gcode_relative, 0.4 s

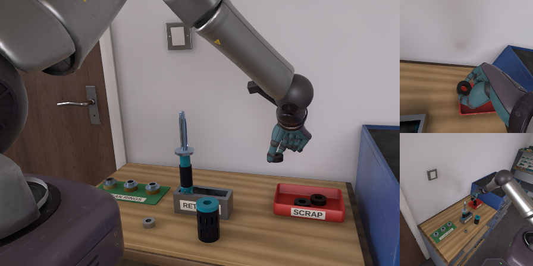R 676 -214 158, 14 35 -93, 93 -38 -1, 23, tips 15 21 124, 15 72 125, 7 45 62, -10 42 56, -22 42 51. Base. Camera -117 -279 466, 90 31 -30, 31 -95 -5

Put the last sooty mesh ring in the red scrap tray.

G91 G1 X6.7 Y-18.4 Z-55.1 A0.1 B-0.2 C1.0 S7.0
